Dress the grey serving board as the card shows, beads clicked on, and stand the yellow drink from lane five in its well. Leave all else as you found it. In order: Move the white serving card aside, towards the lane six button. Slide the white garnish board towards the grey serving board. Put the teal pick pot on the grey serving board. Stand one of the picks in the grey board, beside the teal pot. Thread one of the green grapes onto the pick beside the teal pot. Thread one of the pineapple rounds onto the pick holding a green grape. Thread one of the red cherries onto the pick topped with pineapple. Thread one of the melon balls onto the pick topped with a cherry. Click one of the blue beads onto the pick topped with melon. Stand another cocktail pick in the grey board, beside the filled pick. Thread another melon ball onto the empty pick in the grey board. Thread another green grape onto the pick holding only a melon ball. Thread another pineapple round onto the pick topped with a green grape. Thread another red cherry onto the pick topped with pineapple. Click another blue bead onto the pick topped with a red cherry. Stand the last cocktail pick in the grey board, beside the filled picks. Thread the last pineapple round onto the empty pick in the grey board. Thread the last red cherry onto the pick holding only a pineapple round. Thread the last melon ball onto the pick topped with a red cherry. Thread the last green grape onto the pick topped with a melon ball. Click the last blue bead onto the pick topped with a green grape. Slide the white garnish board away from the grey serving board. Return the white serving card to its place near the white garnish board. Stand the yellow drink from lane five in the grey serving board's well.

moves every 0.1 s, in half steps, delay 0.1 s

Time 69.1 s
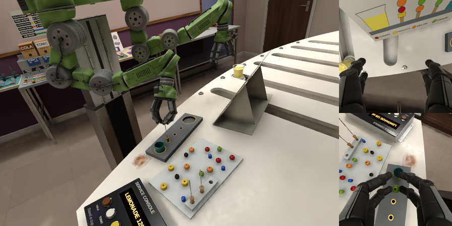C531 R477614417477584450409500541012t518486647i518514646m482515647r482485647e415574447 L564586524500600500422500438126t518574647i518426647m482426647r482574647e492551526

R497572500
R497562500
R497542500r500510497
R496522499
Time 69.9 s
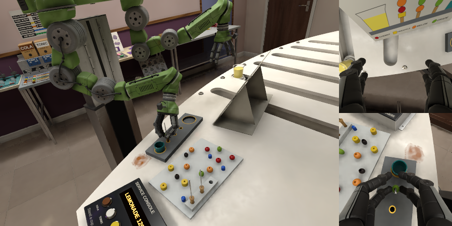C531 R477629416478584450409500541012t518486647i518514646m482515647r482485647e414580447 L564586524500600500422500438126t518574647i518426647m482426647r482574647e492551526

R497498500t500490500i500510500m500501498r500499497
R497496500m500503498r500497498
R497494500m500504498r500496498
R497492500m500505499r500495499
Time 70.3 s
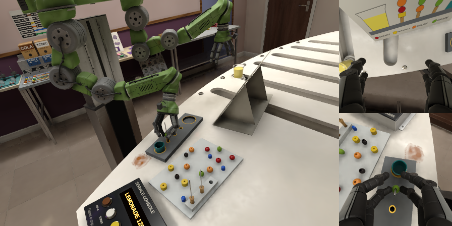C531 R477629417478584450409500541030t518477647i518522646m482517645r482483645e414580447 L564586524500600500422500438126t518574647i518426647m482426647r482574647e492551526

R497488500m500506501r500495501
R497476500r500495502
R499454499
R497432500
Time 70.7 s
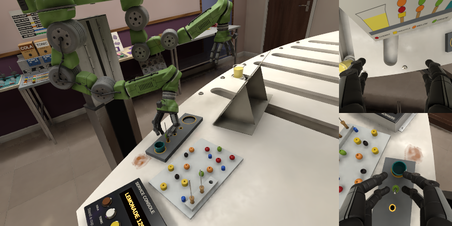C531 R477625417478584451409500541032t518476647i518524647m482523646r482477646e414577447 L564586524500600500422500438126t518574647i518426647m482426647r482574647e492551526

R497410497
R498414487
R501458455499502501500
R503508423499504501500
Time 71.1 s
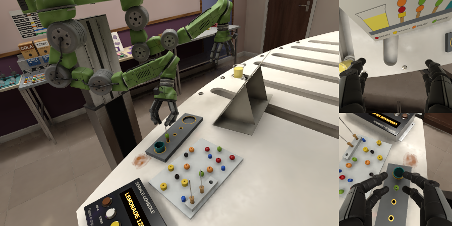C531 R478610416478584450409500541032t518476647i518524647m482523646r482477646e415569447 L564586524500600500422500438126t518574647i518426647m482426647r482574647e492551526

R505540406500506500500
R506550402500506500500
R505554404
R505552406499504499500
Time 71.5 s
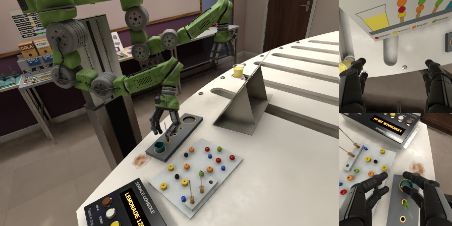C531 R479615399475584452410499544032t518476647i518524647m482523646r482476646e419574443 L564586524500600500422500438126t518574647i518426647m482426647r482574647e492551526

R504550414
R503548426498504496500
R502542450
R500534473
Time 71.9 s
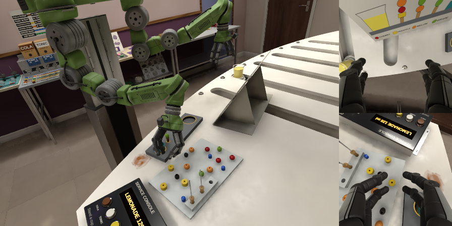C531 R480627380474584453412499547032t518476647i518524647m482523646r482476646e425581436 L564586524500600500422500438126t518574647i518426647m482426647r482574647e492551526

R500518489499498499500
hold
hold
hold
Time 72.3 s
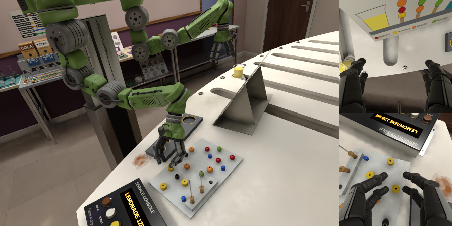C531 R481630377474584452412500547032t518476647i518524647m482523646r482476646e425581436 L564586524500600500422500438126t518574647i518426647m482426647r482574647e492551526

R497500500
hold
R497502500
hold
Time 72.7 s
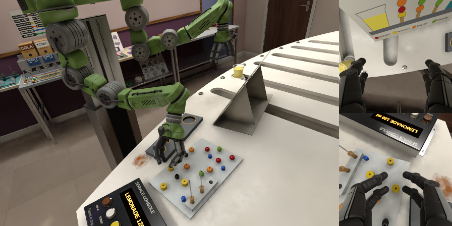C531 R480630377474584452412500547032t518476647i518524647m482523646r482476646e425582436 L564586524500600500422500438126t518574647i518426647m482426647r482574647e492551526

hold
hold
R496514502
R496530502
R497534500
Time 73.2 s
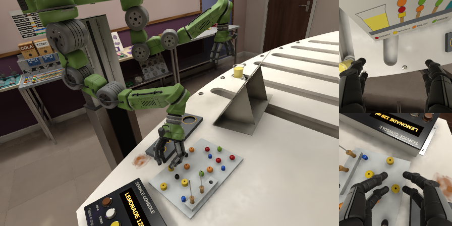C531 R480634378474584452412500547032t518476647i518524647m482523646r482476646e424583436 L564586524500600500422500438126t518574647i518426647m482426647r482574647e492551526

R497526500
R497514500
R497504500
hold
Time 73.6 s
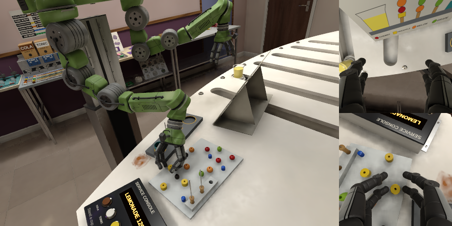C531 R480637378474584452412500547032t518476647i518524647m482523646r482476646e424584436 L564586524500600500422500438126t518574647i518426647m482426647r482574647e492551526

hold
R496502502t500505500i500495500m500496500r500504500
R496504502
Rt500505500i500495500r500504500
Rt500504500i500495500m500496500r500504500
Rt500501500i500499500m500499500r500501500
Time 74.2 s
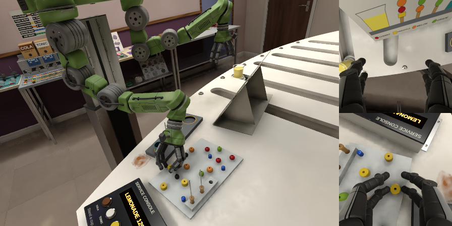C531 R480638378474584452412500547023t518481647i518520647m482520646r482480646e424584436 L564586524500600500422500438126t518574647i518426647m482426647r482574647e492551526

R499496501t500504498i500493498m500494498r500507498
R499476501t500508497i500488496m500488496r500513496
R497452506t500512495i500483493m500483493r500518493
R492436523t500509497m500483494
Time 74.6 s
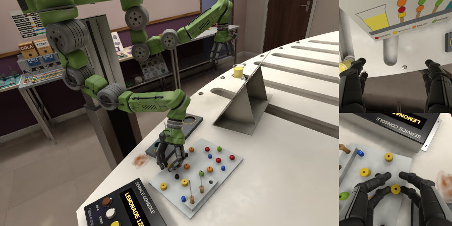C531 R480636378474584452412500547012t518486645i518513645m482518646r482482646e424584436 L564586524500600500422500438126t518574647i518426647m482426647r482574647e492551526

R488432546500498500500t500504499i500494497m500485494r500515494
R484436562500496500500t500492504i500512505m500499501r500501501
R483440569500496500500
R483444571501496501500m500498501
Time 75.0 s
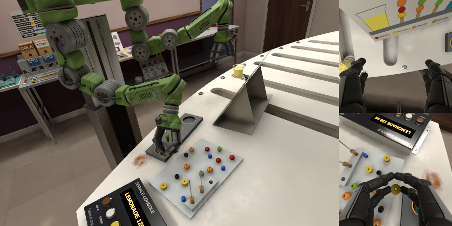C531 R478622388476584451410501545005t518488645i518509644m482518646r482482647e419579441 L564586524500600500422500438126t518574647i518426647m482426647r482574647e492551526

R485444573
R484446570500496503500m500496500r500503499
R484448567
R485458554501498501500m500496499r500504499
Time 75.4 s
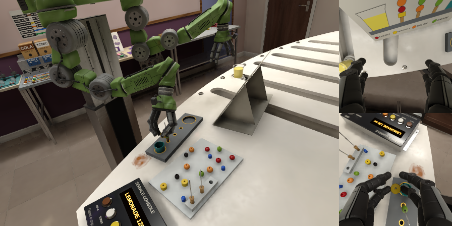C531 R476612401478584450409501542016t518484647i518516646m482518647r482482647e415574444 L564586524500600500422500438126t518574647i518426647m482426647r482574647e492551526

R489470539501498501500m500495499
R492484520r500505499
Rm500495498
Rm500495498r500506498
